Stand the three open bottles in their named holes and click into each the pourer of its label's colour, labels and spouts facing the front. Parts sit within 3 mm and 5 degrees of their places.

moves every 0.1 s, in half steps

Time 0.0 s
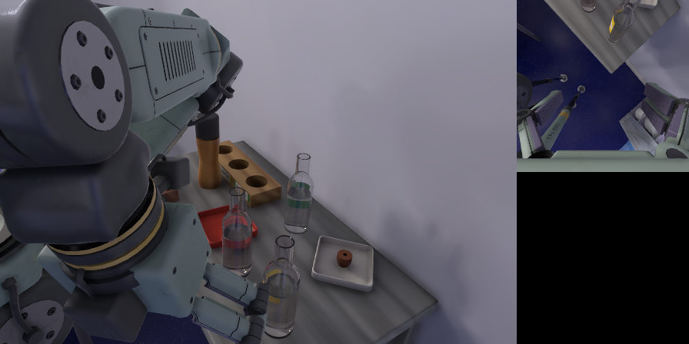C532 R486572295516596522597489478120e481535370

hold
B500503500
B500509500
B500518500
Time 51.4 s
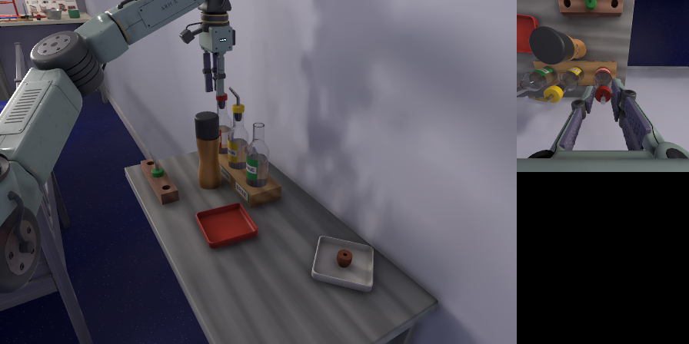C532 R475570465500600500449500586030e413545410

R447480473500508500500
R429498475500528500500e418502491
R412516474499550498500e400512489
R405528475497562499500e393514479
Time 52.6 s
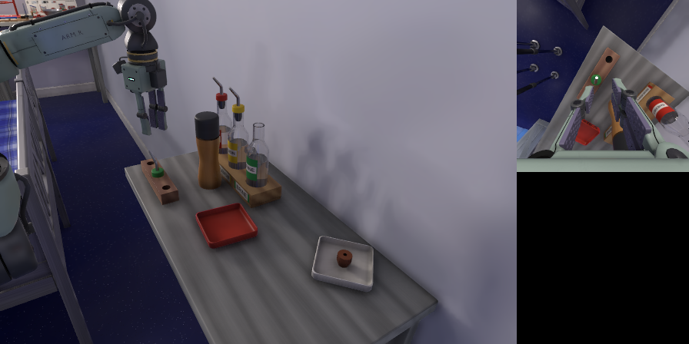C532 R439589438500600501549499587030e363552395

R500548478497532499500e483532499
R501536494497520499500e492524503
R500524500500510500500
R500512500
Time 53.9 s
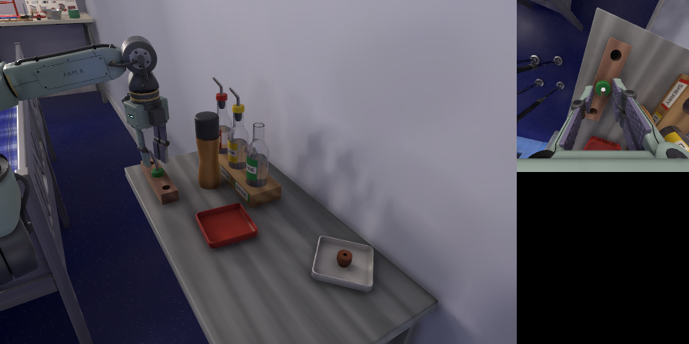C532 R439608435500600500563500577028e359563396

R500524500
R500510500
hold
hold
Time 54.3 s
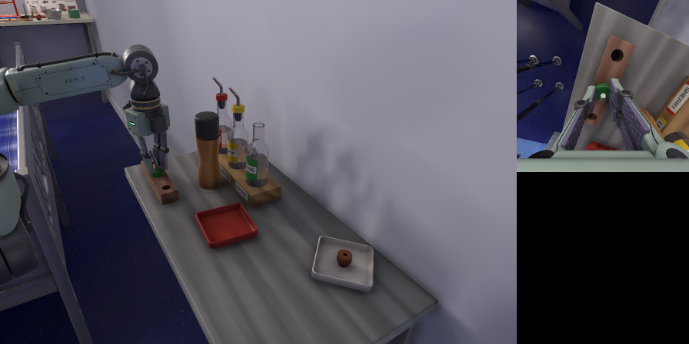C532 R439611435500600500563500577022e359564396

R500500500500500500478
hold
hold
hold
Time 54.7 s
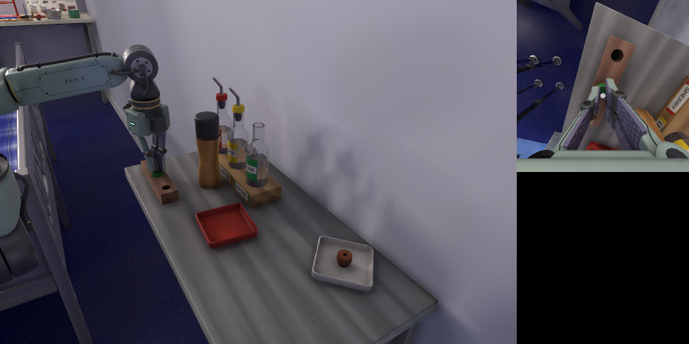C532 R439612435500600500563500577008e359564396

hold
hold
hold
hold
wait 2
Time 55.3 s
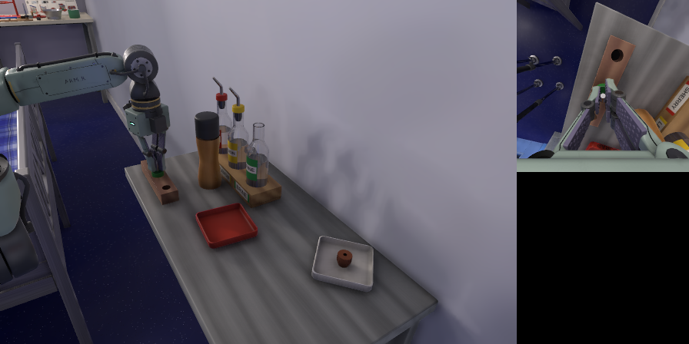C532 R439612435500600500563500577007e359564396

R500484500
R500466500500498500500
R502450499500492500500
R507442496500484500500e511464498
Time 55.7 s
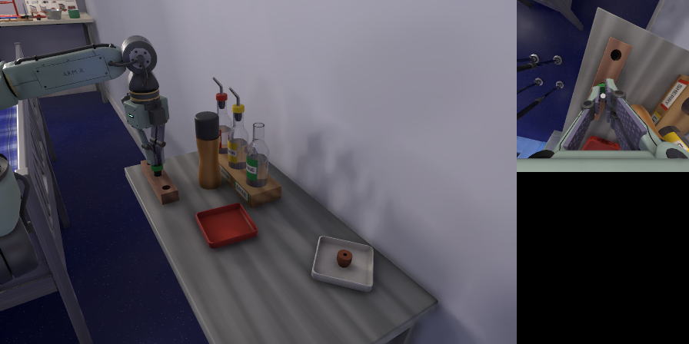C532 R439605435500600500561500579007e359561396

R529436482500472500500e523450502
R552434466500460500500e538440507
R571436454500454500500e549438509
R577436450497452499500e556438509
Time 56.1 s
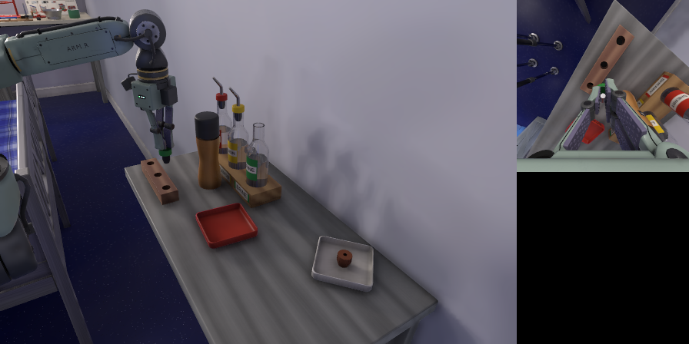C532 R448592429500600501539499592007e366550397

R583436451499452498500e562436507
R585438459500452500500e569452515
R589438471500450500500e579466523
R591440486499450498500e589478528
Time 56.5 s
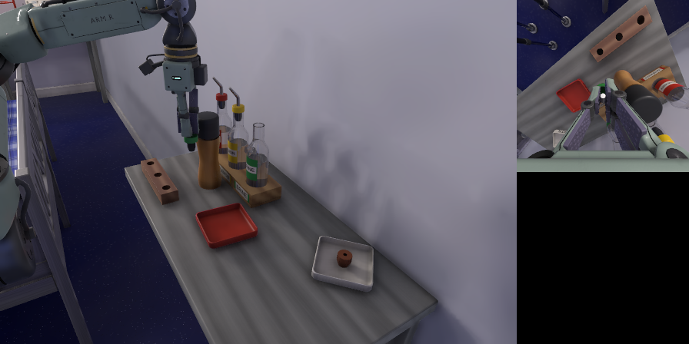C532 R466578420499600500504500600007e381539400

R593444507499452498500e596484526
R592448524500452500500
R596452533502452499500e607484514
R596458531502452499500e609492510
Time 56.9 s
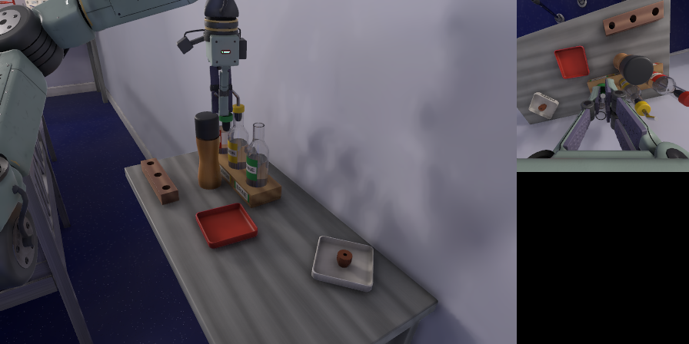C532 R486567424500600499470501595007e403535404

R581474519502462499500e589496505
R560488511502472499500
R538498504502484499500
R524506501502492499500
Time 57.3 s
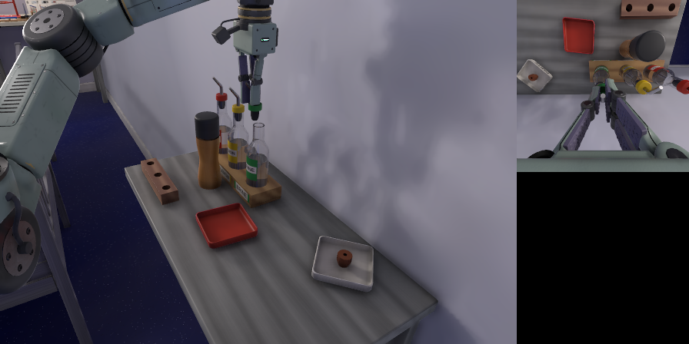C532 R500563426500600499449501586007e419534404

R514508500
hold
R500500500
hold
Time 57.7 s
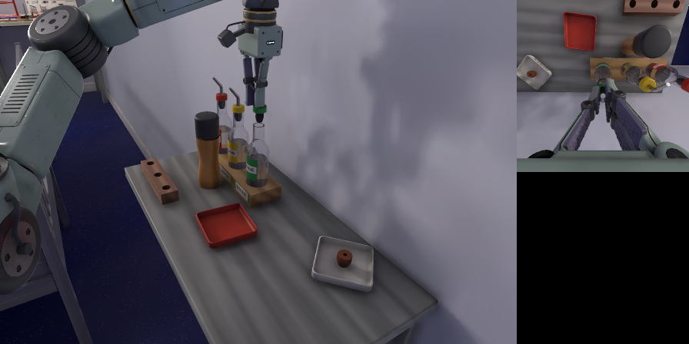C532 R502564426500600500448500586007e420535404

hold
R500506500
R500514500
R498524501
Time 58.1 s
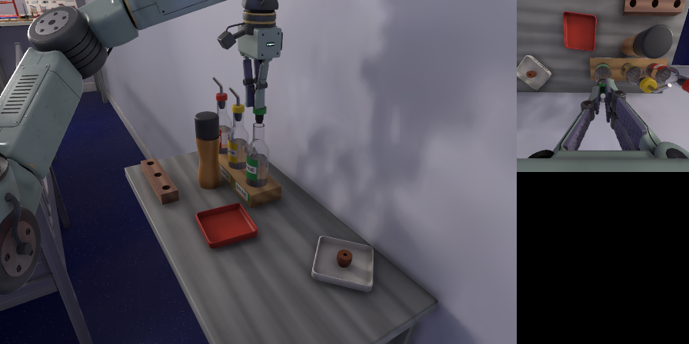C532 R502565426500600500448500586007e419535405

R498530501
R500530500
R502526499e492506503
R500528500
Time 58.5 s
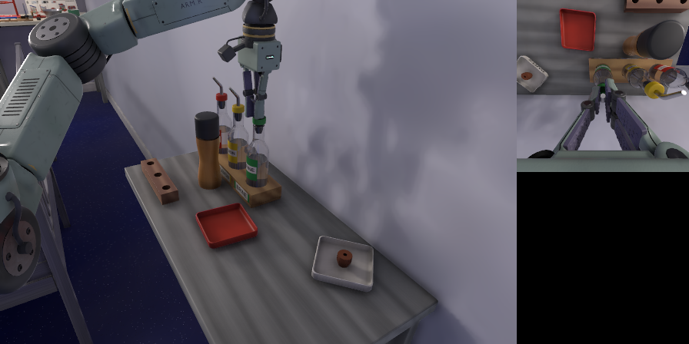C532 R502571426500600500449500586007e418538406

R498528501
R500532500
R501540502
R501544502
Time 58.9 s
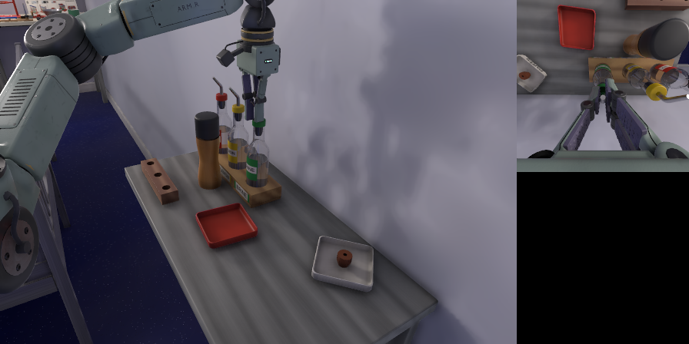C532 R502572426502600501448500586007e416538407

R501542502
R501530502
R501516502
R500504500
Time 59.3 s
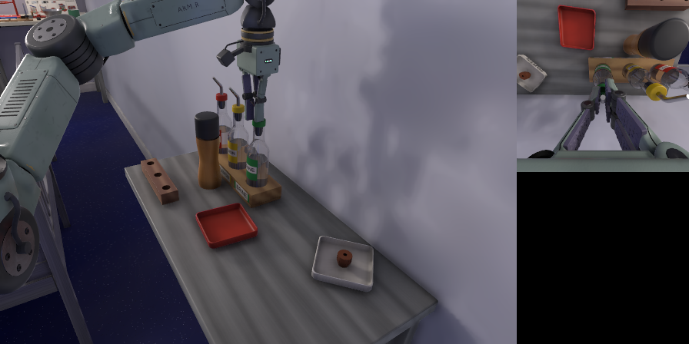C532 R502572426501600501448500586007e417538407

R499496498e504490495
R499494498
hold
hold
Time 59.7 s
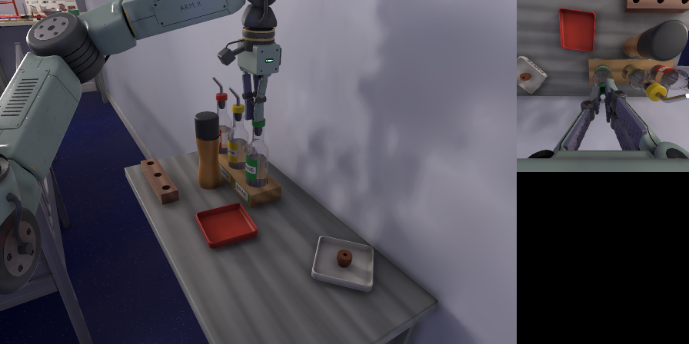C532 R501572426500600500448500586007e417537406

R502494499
hold
R500498500
R498500501500500500519
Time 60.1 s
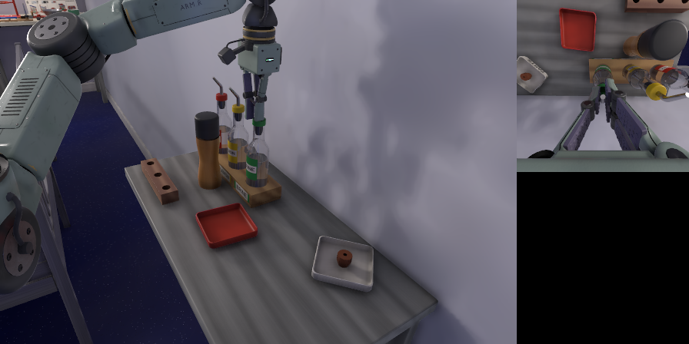C532 R502572426500600500449500586007e417537406

hold
hold
hold
hold
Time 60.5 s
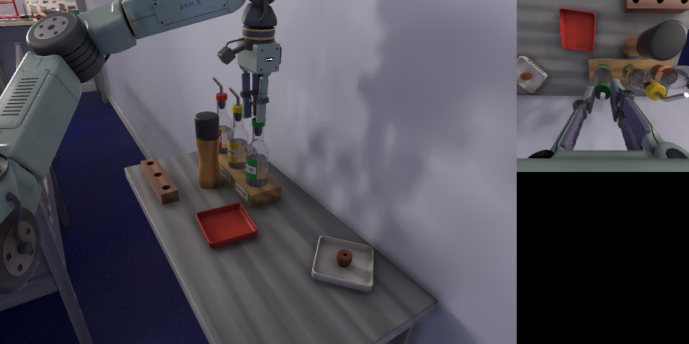C532 R501572426500600500449500586026e417537406

hold
hold
hold
R482488488500500500524
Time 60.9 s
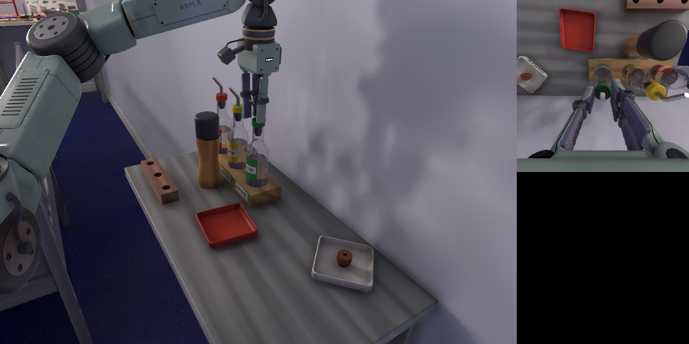C532 R501572426500600500449500586026e417537406

R460472476
R438462464
R426464455e426478481
R423468455e424480478
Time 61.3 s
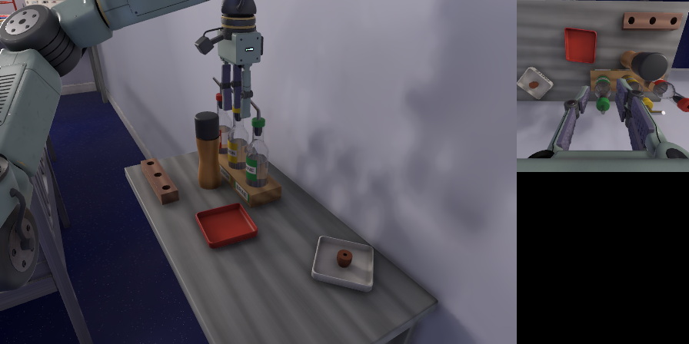C532 R490565419501600500448500586048e406534404

R431474459e435486480
R449482469e452494485
R467488478e470496491
R484494489
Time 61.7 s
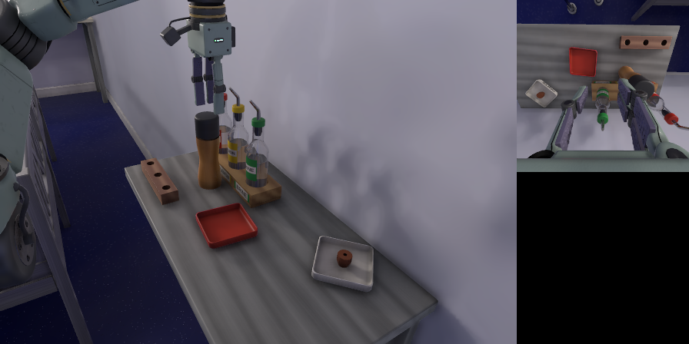C532 R479561412501600500448500586050e394532400

hold
hold
hold
hold
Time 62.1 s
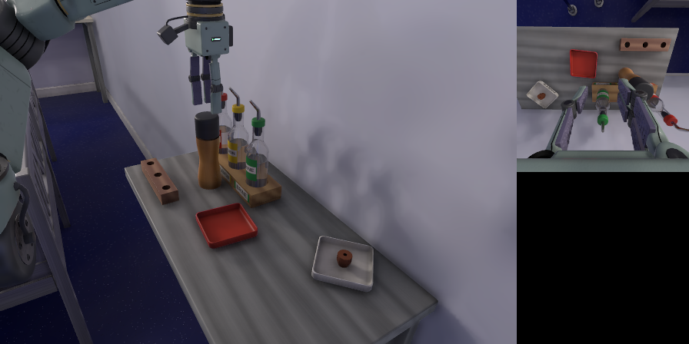C532 R478561412500600500449500586050e394532400

hold
hold
hold
hold
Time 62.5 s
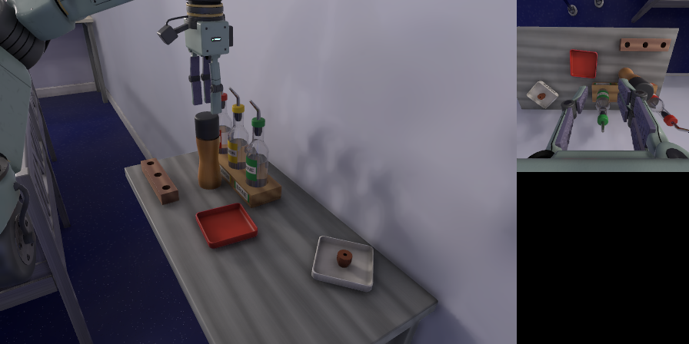C532 R478561412500600500449500586050e394532400

hold
hold
hold
hold
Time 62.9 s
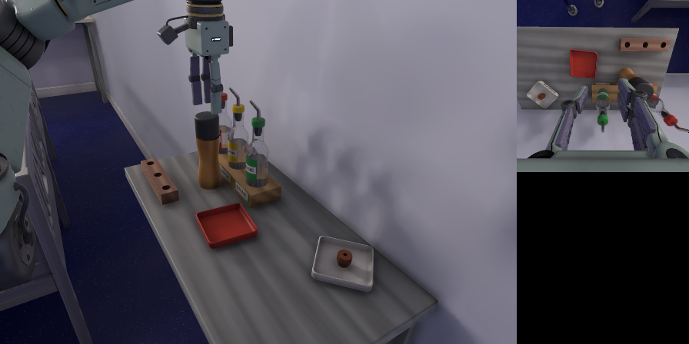C532 R478561412500600500449500586050e394532400

done
